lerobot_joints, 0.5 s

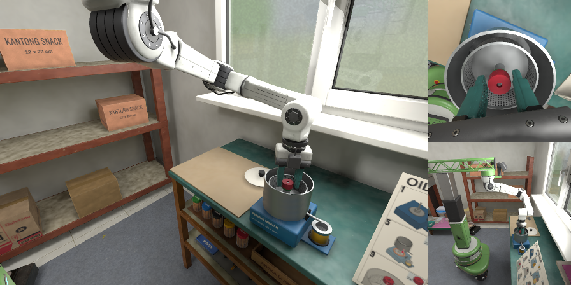R joints -16 71 105 104 -68 -80 58, 631 -261 166, -1 0 -100, 50 -87 0, 40. Torso joints 524. Base. Camera 91 -445 562, 66 61 -43, 67 -74 -2
{"j1.pos": -15.8, "j2.pos": 71.0, "j3.pos": 105.3, "j4.pos": 103.6, "j5.pos": -67.9, "j6.pos": -80.4, "j7.pos": 58.1, "grip.pos": 42, "t1.pos": 524.2, "forward.pos": 0.0, "left.pos": 0.0, "turn_left.pos": 0.0}

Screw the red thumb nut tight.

{"j1.pos": -16.3, "j2.pos": 68.8, "j3.pos": 103.5, "j4.pos": 103.8, "j5.pos": -65.9, "j6.pos": -83.2, "j7.pos": 37.9, "grip.pos": 35, "t1.pos": 524.2, "forward.pos": 0.0, "left.pos": 0.0, "turn_left.pos": 0.0}
